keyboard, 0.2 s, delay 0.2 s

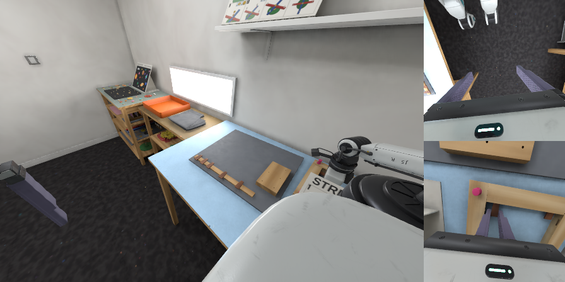R 453 530 358, 0 100 0, 70 0 71, 21. L -331 266 84, 0 100 0, -71 0 -71, 128. Base. Head -45 35. Camera 1353, 0 57 82, 100 0 0

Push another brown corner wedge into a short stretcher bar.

R> a6 w5 x3
